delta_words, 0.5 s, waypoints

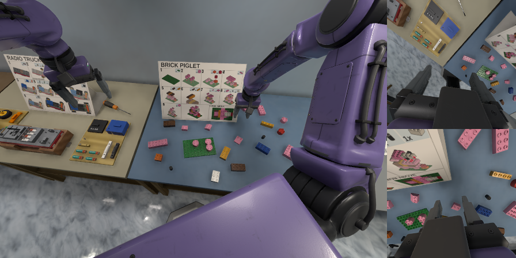R 233 581 453, -1 100 0, 100 1 -4, 50. L -330 355 346, 0 100 0, 92 0 38, 94. Base. Camera 694, 0 84 54, 100 0 0

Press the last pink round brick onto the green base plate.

R right 215 down 42 away 30 cw 20 tipright 1 L right 0 B500500500
